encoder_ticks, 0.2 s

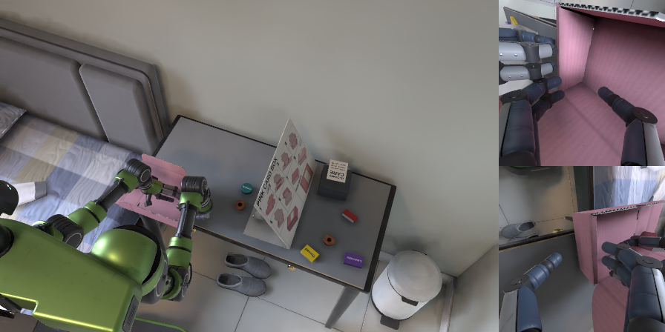R joints -3 10 86 -12 -97 -77, 546 -156 81, 12 46 -88, 16 87 47, 59, tips 0 -39 145, 12 37 146, -12 37 146. L joints -22 24 61 2 -77 -67, 595 -80 72, 9 -70 -70, 5 71 -70, 51, tips 0 33 145, 12 -38 146, -12 -33 146. Torso joints 685. Base. Camera -198 -528 1633, 54 10 -84, 20 -98 1
2012,2164,3024,1913,941,1177,59,0,-39,145,12,37,146,-12,37,146,1803,2317,2745,2074,1168,1281,51,0,33,145,12,-38,146,-12,-33,146,685,0,0,2048

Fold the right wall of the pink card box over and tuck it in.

1999,2163,3102,1900,891,1149,60,0,-40,145,12,38,146,-12,38,147,1846,2193,3001,2083,1081,1299,42,0,29,145,12,-30,146,-12,-28,146,686,0,0,2048
